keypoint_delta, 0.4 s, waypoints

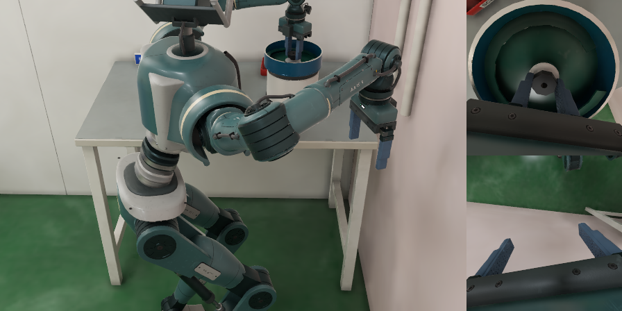R 275 662 970, 0 100 0, -29 0 96, 110. L 192 793 1744, -1 100 0, 67 1 -74, 36. Base. Camera 977, -1 57 82, 100 2 0

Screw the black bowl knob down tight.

R500500500 L500500500479500497521500502 B500500500
